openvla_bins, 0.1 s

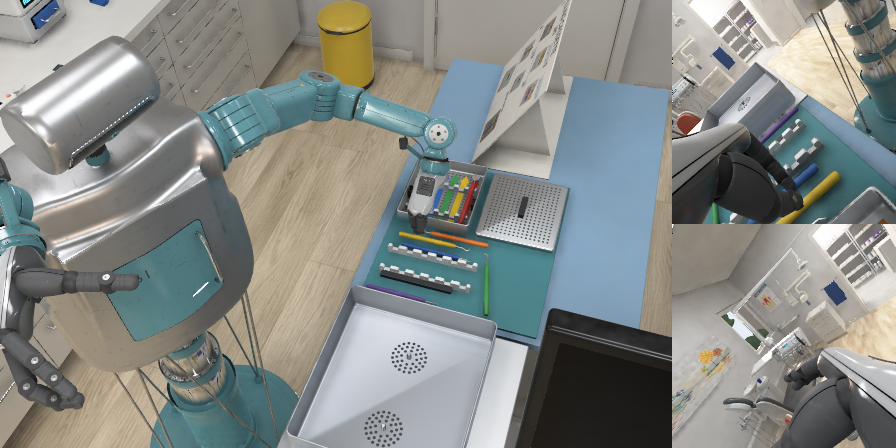R -223 104 640, 95 24 -18, -30 80 -52, 96, tips 15 -12 123, 21 106 124, 4 106 125. L 190 6 1546, 9 66 75, 36 -72 59, 0, tips 15 -38 125, 16 -56 126, 7 -44 74. Base. Camera 1233, -9 -66 -75

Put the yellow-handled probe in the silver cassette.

128 128 128 128 128 128 255 128 128 128 128 128 128 128 128 128 129 131 132 128 128 128 2 128 128 128 128 128 128 128 128 128 128 128 128
